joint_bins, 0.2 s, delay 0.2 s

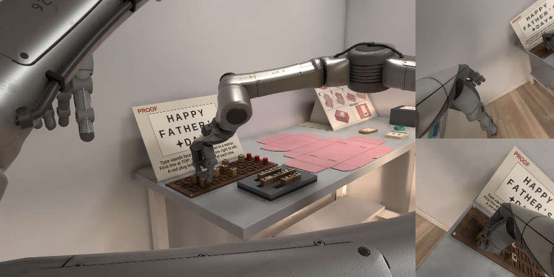R joints 92 38 -87 67 -110 60 -120, 781 -66 33, 0 0 -100, 100 -6 0, 4, tips 16 35 134, 17 65 136, 7 47 80, -11 44 71. L joints 61 71 -17 122 76 -106 54, 584 336 280, 0 0 -100, -100 0 0, 104, tips 9 10 133, 25 -112 135, 6 -113 135, -11 -113 131. Torso joints 556. Base. Camera 142 495 364, 72 -65 -25, -68 -73 -5

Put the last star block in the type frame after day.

133 132 130 132 132 133 127 1 128 131 127 128 127 128 128 128 128 128 128 127 128 128 128 128 128 128 128 255 128 128 128 128 128 128 128 128 128 128 128 128 128 128 128 128
